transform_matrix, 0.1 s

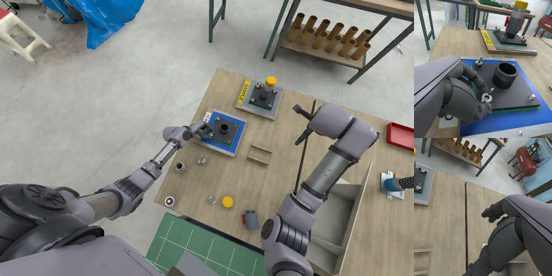R 621 -128 317, -13 -4 -99, 94 -33 -11, 96, tips 15 -12 123, 26 105 124, 5 106 125, -16 106 122, -40 102 103. L 510 221 46, 18 -67 -72, -94 -32 7, 2, tips 15 -38 124, 22 -66 125, 5 -44 67, -12 -42 59, -27 -39 54. Base. Camera 206 32 924, 30 21 -93, 57 -82 0
right matrix: 0.319 0.939 -0.127 0.621 0.945 -0.326 -0.036 -0.128 -0.076 -0.108 -0.991 0.317; gripper: 0.096; thumb: 0.015 -0.012 0.123; index: 0.026 0.105 0.124; middle: 0.005 0.106 0.125; ring: -0.016 0.106 0.122; little: -0.040 0.102 0.103
left matrix: 0.279 -0.943 0.179 0.510 -0.667 -0.325 -0.671 0.221 0.691 0.068 -0.720 0.046; gripper: 0.002; thumb: 0.015 -0.038 0.124; index: 0.022 -0.066 0.125; middle: 0.005 -0.044 0.067; ring: -0.012 -0.042 0.059; little: -0.027 -0.039 0.054
base: 0.000 0.000 0.000

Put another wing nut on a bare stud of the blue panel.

right matrix: 0.319 0.939 -0.127 0.621 0.945 -0.326 -0.036 -0.128 -0.075 -0.109 -0.991 0.317
left matrix: 0.279 -0.943 0.179 0.509 -0.667 -0.325 -0.670 0.221 0.690 0.068 -0.720 0.045; thumb: 0.015 -0.037 0.124; little: -0.028 -0.039 0.054
